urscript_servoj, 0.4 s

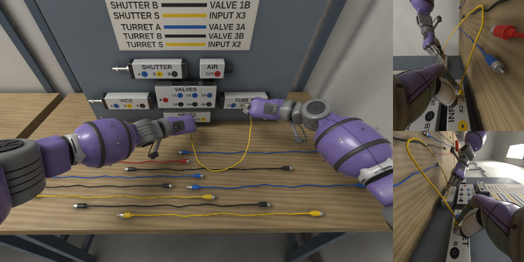R joints 67 38 -37 69 109 -39 -123, 686 -195 122, 83 14 -54, -3 98 20, 0, tips 15 36 124, 16 58 126, 7 45 64, -10 43 57. L joints 89 28 -95 65 36 7 -21, 682 29 52, 82 -12 -56, 1 98 -20, 0, tips 17 -36 124, 16 -57 126, 7 -45 63, -10 -43 56. Torso joints 440. Base. Head 0 45. Camera 162 0 527, 71 0 -70, 0 -100 0
servoj([1.1713, 0.6591, -0.6537, 1.1977, 1.8962, -0.6840, -2.1382]) # right
rq_move(254) # right
set_thumb([0.015, 0.036, 0.124]) # right
set_index([0.016, 0.058, 0.126]) # right
set_middle([0.007, 0.045, 0.064]) # right
set_ring([-0.010, 0.043, 0.057]) # right
servoj([1.5589, 0.4804, -1.6575, 1.1429, 0.6237, 0.1179, -0.3624]) # left
rq_move(255) # left
set_thumb([0.017, -0.036, 0.124]) # left
set_index([0.016, -0.057, 0.126]) # left
set_middle([0.007, -0.045, 0.063]) # left
set_ring([-0.010, -0.043, 0.056]) # left
set_torso([0.440])
set_base([0.000, 0.000, 0.0000])
set_head([-0.0002, 0.7797])

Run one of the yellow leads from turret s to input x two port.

servoj([1.1994, 0.6262, -0.6486, 1.1301, 1.9011, -0.7063, -2.1714]) # right
rq_move(255) # right
set_thumb([0.019, 0.067, 0.110]) # right
set_index([0.022, 0.028, 0.111]) # right
set_ring([-0.010, 0.043, 0.056]) # right
servoj([1.5878, 0.4402, -1.7137, 1.0526, 0.6281, 0.1787, -0.3241]) # left
set_thumb([0.018, -0.065, 0.110]) # left
set_index([0.022, -0.027, 0.110]) # left
set_base([0.000, 0.000, 0.0003])
